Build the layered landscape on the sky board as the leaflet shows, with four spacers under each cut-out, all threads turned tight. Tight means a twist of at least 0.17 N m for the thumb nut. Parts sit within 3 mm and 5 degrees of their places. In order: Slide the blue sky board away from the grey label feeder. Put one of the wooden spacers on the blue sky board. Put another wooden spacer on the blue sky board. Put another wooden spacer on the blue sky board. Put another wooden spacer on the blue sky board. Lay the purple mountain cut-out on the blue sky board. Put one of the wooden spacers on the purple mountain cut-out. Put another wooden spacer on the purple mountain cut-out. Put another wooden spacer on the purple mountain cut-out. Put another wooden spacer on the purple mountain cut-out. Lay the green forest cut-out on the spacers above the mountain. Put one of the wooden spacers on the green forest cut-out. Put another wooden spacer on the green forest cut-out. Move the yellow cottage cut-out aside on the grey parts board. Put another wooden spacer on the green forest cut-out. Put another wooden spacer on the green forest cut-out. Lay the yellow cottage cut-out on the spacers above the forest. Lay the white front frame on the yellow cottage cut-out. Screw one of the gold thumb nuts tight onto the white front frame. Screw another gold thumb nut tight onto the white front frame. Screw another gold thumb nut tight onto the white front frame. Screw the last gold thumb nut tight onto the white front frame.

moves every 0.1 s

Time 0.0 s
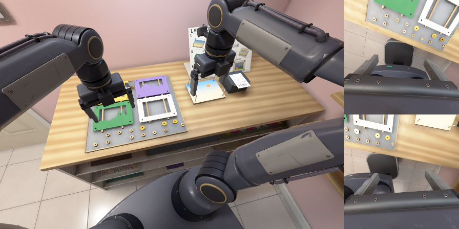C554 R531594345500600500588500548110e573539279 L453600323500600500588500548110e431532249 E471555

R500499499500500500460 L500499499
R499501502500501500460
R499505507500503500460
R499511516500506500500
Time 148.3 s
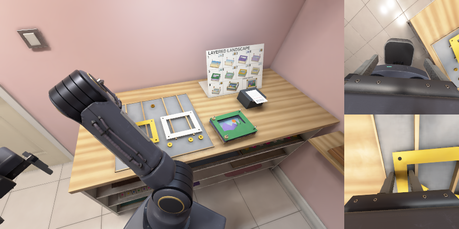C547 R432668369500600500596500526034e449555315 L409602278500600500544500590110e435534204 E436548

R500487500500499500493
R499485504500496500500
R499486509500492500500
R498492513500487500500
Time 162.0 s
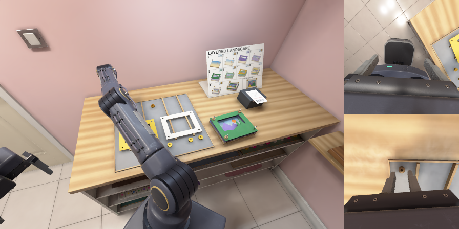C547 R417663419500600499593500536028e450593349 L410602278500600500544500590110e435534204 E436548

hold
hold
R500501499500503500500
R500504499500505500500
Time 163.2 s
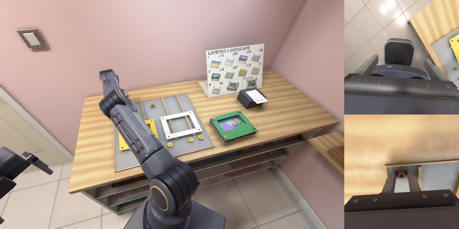C547 R417670419499600500596501527028e450595349 L410602278500600500544500590110e435534204 E436548

hold
hold
hold
hold
hold
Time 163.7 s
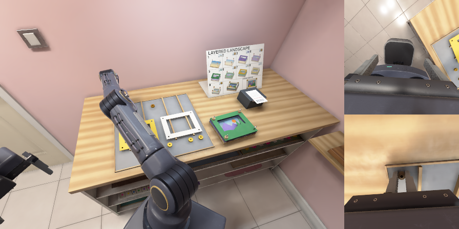C547 R417670419499600500596501527016e450596350 L410602278500600500544500590110e435534204 E436548

R501492498
R501483498e498495497
R501469499
R503458498
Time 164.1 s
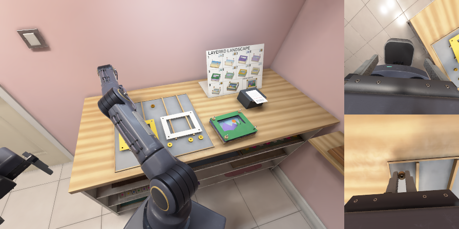C547 R417661419499600500596501527016e450593349 L410603278500600500544500590110e435534204 E436548

R514457495500501500500
R528463492
R541474489500502500500
R549487487500503499500
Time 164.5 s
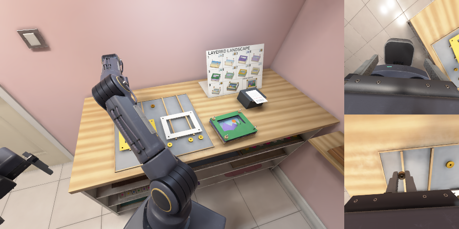C547 R430648416499600500597501524016e453576343 L410603278500600500544500590110e435534204 E436548

R552495486500504499500
R553498486e514472487
R555498486500503500500
R554498486500503500500
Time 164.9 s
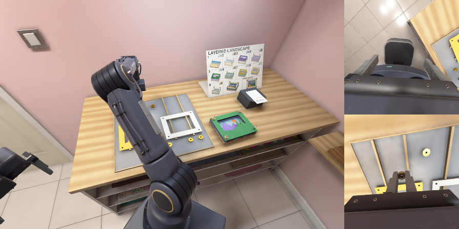C547 R454647410499600500598501520016e460562337 L409603278500600500544500590110e435534204 E436548

R553499486500503499500
R553499486500503499500
R553499487500503499500
R554499486500503500500e520487497
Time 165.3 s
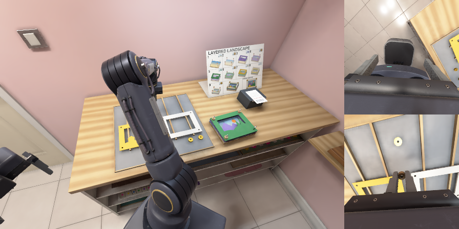C547 R476647405499600500599501515016e470554335 L409603278500600500544500590110e435534204 E436548

R553498486500503500500
R552498486500503500500
R553499487500503499500
R553499487500503499500
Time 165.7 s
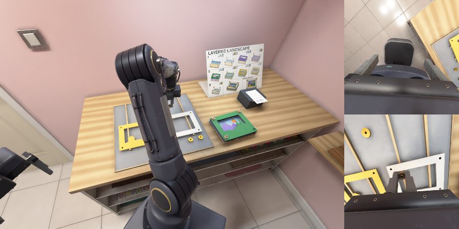C547 R499647399500600501599500511016e480549334 L409603278500600500544500590110e434534204 E436548

R553499486500503500500
R554499486500503500500
R554499486500503500500e517500504
R553499486500503500500
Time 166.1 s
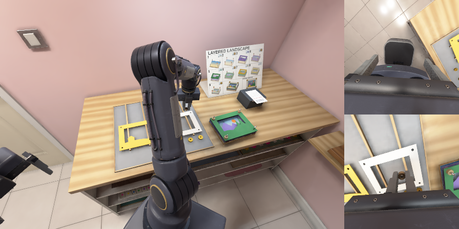C547 R523647393499600500600501506016e490547335 L409603278500600500544500590110e434534204 E436548

R553499486500503500500
R553498487500503499500
R553498487500503499500
R553499486500503500500
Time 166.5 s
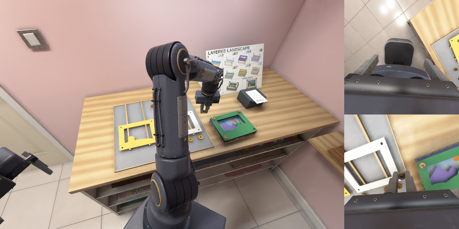C547 R546647388500600500600500502016e498549338 L409602278500600500544500590110e434534204 E436548

R554500486500503500500
R552499486500503500500
R553499486500503499500e521516516
R553499486501503499500e523519517
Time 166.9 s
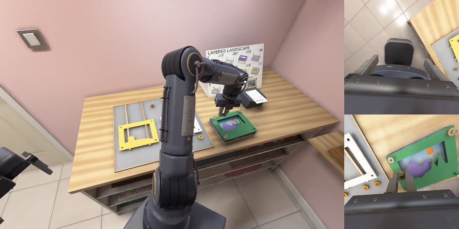C547 R568647382500600500600500497016e507554344 L409602278500600500544500590110e434534204 E436548

R553499487501503500500
R554499486500503500500
R554499486500503500500
R552499486500503500500
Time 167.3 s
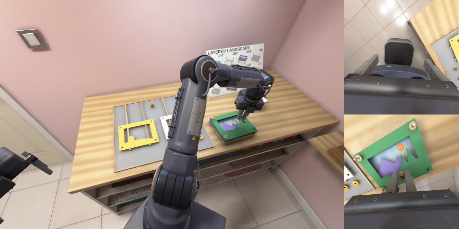C547 R592647376499600500600501493016e520563350 L409602278500600500544500590110e434534204 E436548

R550499487501503499500
R545500489501503499500
R532499491
R519499494500501500500
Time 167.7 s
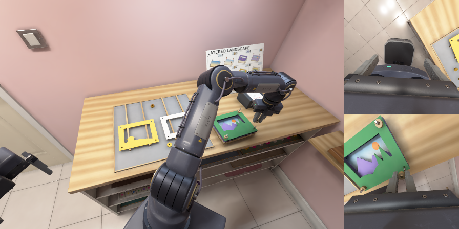C547 R608647372499600500599501490016e534572350 L409602278500600500544500590110e434534204 E436548

R508499497
hold
hold
R500499499
R500500499
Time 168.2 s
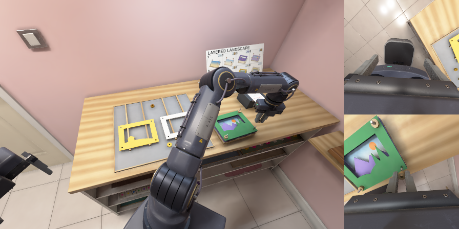C547 R610647372500600500599500489016e536573350 L409602278500600500544500590110e434534204 E436548

R500505499
R499510498
R499513498
R499514498500500499500
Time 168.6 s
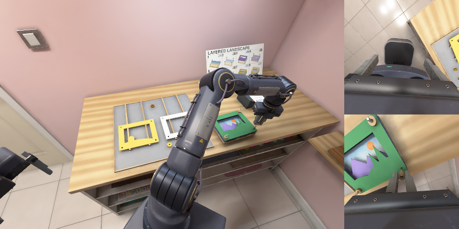C547 R609652371500600500599500489016e537574351 L409602278500600500544500590110e434534204 E436548

R500513498e499508506
R500512499
R500513499
R500513499
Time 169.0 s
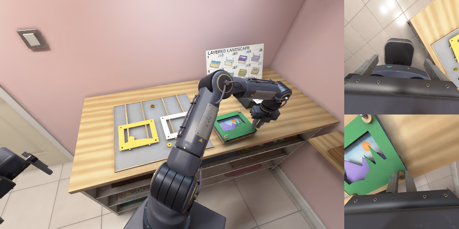C547 R609658371500600500599500489016e536577352 L409603278500600500544500590110e434534204 E436548

R500512499
R500510499500500500512
R500505499
R500501499
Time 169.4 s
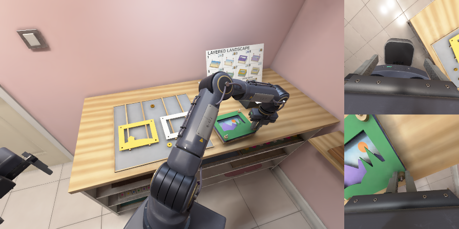C547 R609662371500600500599500489018e537579353 L409603278500600500544500590110e434534204 E436548

hold
hold
hold
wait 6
R499494499
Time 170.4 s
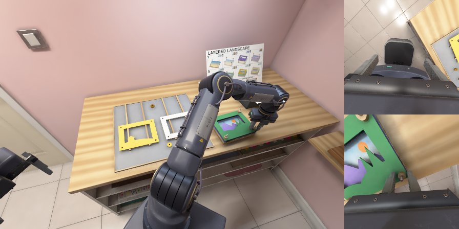C547 R609662371500600500599500489028e537579353 L409603278500600500544500590110e434534204 E436548

R499486499
R500474499
R497466500500500500506
R481470500500498500500
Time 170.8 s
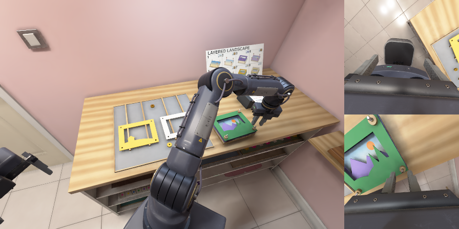C547 R608650371500600500599500489028e535574351 L409602278500600500544500590110e434534204 E436548

R463480502500497500500
R452490503500497500500e462473496
R448497502500496501500
R449499502500496501500
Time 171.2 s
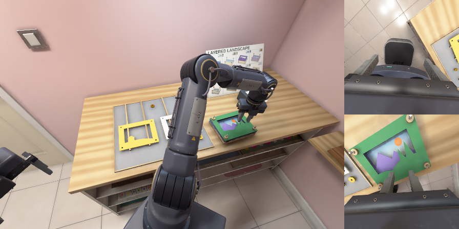C547 R587647373500600500600500495034e520562348 L409602278500600500544500590110e434534204 E436548

R448499502500496500500
R449499502499496500500
R449499502499496500500
R449499502500496500500
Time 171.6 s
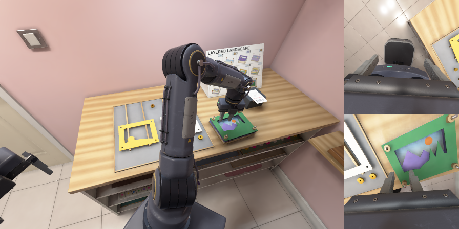C547 R564647374501600500600499501034e508550340 L409603278500600500544500590110e434534204 E436548

R449499502500496501500e482482477
R448499503500496501500e485484478
R449500503500496500500
R448500502500496500500
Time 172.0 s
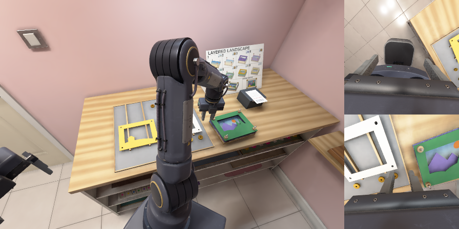C547 R542647376501600500600499507034e502542329 L409603278500600500544500590110e434534204 E436548

R448499502500495501500
R448498502500495501500
R448499502500496500500
R449499502500496500500
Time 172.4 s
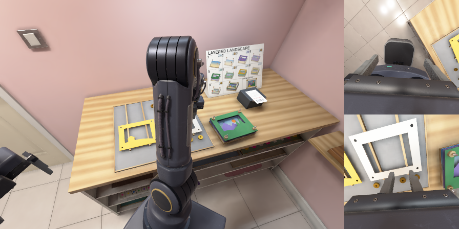C547 R519647378501600500599499514034e500538321 L409603278500600500544500590110e434534204 E436548

R448499502500496501500e486498495
R448499502500496501500e482500498
R449499502500496500500
R448499502500496500500
